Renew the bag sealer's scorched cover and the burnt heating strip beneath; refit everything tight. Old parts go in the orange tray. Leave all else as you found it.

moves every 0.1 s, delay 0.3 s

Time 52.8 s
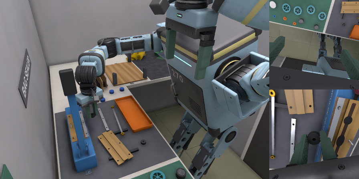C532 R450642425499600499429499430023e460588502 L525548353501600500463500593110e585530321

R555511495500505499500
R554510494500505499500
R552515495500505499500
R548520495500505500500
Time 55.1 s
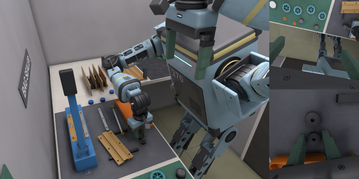C532 R502673421500600500415500447032e467609489 L525548353501600500463500593110e585530321

hold
hold
R500494500
R500486500
R500474500500501501500
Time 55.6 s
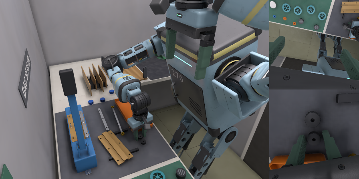C532 R502673421500600500415500447033e467609489 L525548353501600500463500593110e585530321

R498464500499502502490
R491458500499503503500
R482458501499503504500
R469466502498503504500
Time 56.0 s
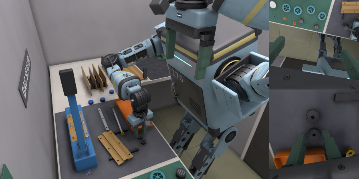C532 R502667421499600500415499447033e466606489 L525548353501600500463500593110e585530321

R458477504498503503500
R452485505498503503500e494483522
R450489505499503504500
R450491505499503504500
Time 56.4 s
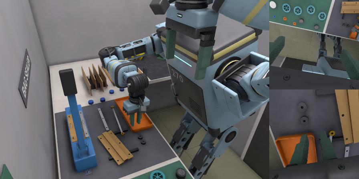C532 R497651422494600498413494450023e463596492 L525548353501600500463500593110e585530321

R449491504498502503500
R450491505498502503500
R450491505498503504500
R450491505498503504500
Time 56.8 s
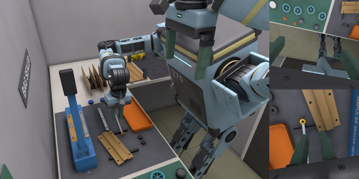C532 R473644424488599495411487455023e461590501 L525548353501600500463500593110e585530321

R451492505498503503500e500492506
R455497504498502503500
R463503504499502504500
R478510503499502503500
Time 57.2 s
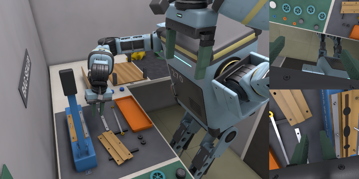C532 R453640425484598493411483459023e460588506 L525548353501600500463500593110e585530321

R492511500
R498508500
R500502500
hold
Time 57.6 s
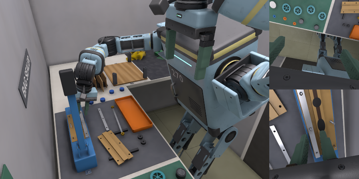C532 R435640426479597491410477463023e460587507 L525548353501600500463500593110e585530321

hold
R500505500
R501511500
R502520500
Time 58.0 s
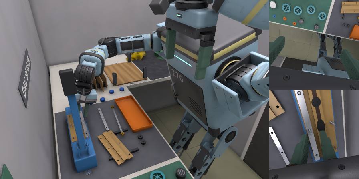C532 R434642426479597490410477463023e461588507 L525548353501600500463500593110e585530321

R501525500
R500521500
R501513500
R501506500
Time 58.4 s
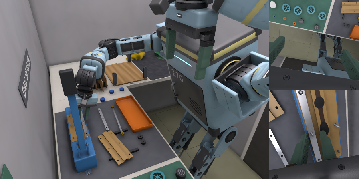C532 R434647426479597490410477463023e461591507 L525548353501600500463500593110e585530321

hold
hold
R500502500500500500496
hold
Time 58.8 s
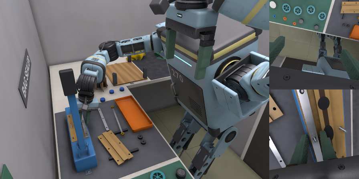C532 R434653426479597490410476463023e461594507 L525548353501600500463500593110e585530321

hold
R501502501500500499496
hold
R501502501501500500496
hold
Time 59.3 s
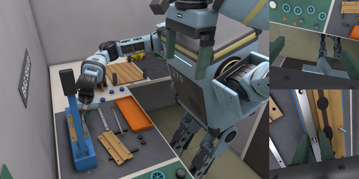C532 R434653426478597490410476463020e461594507 L525548353501600500463500593110e585530321

hold
R500502500500500499500
R500502500500500499496
hold
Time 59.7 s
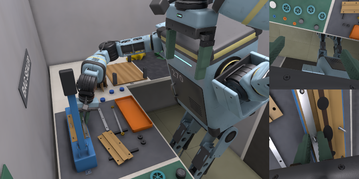C532 R434653426478597490410476463015e461594507 L525548353501600500463500593110e585530321

hold
R500499500
R500496500
R500493500
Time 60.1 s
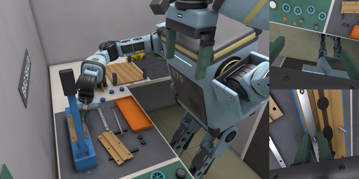C532 R434653426478597490410476463014e461594506 L525548353501600500463500593110e585530321

R499492500
hold
hold
hold
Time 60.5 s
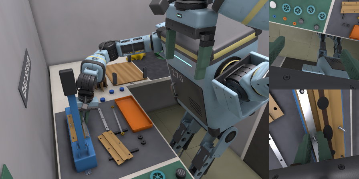C532 R435652426479597491410477463014e461594507 L525548353501600500463500593110e585530321

R499494500e499493500
R500487501
R502479506500500499500
R505477514501500498500
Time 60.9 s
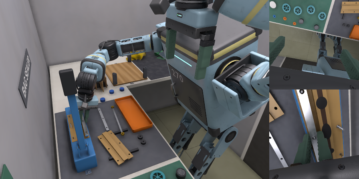C532 R435651426479597491410477463014e461593507 L525548353501600500463500593110e585530321

R510485529501500498500
R516498542501500497500
R517510546502500496500
R516519542502500496500
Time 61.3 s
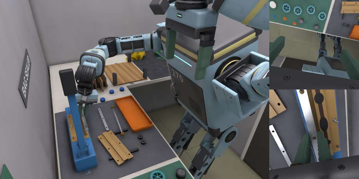C532 R435643429480598491410478463014e461588510 L525548353501600500463500593110e585530321

R512531530502500497500e508510525
R507540517502500497500e505513512
R503542507501500497500
R501539502501500498500
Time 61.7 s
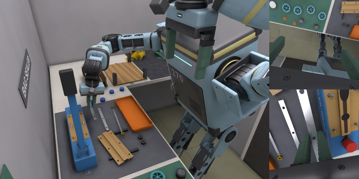C532 R441645446484598493409482463014e464590527 L525548353501600500463500593110e585530321

R500533501
R500526500500500499500
R500518500
R501512500
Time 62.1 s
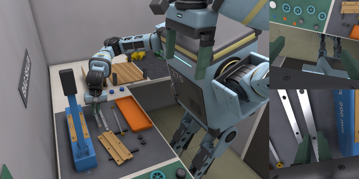C532 R444663453489599495408488462014e465597529 L525548353501600500463500593110e585530321

R500506500
R500502500
hold
hold
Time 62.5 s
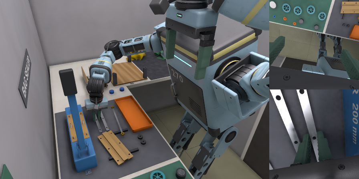C532 R444672453490599495408489462014e466601528 L525548353501600500463500593110e585530321

R500501500500500500510
R500501500500500500508
hold
hold
R500499500
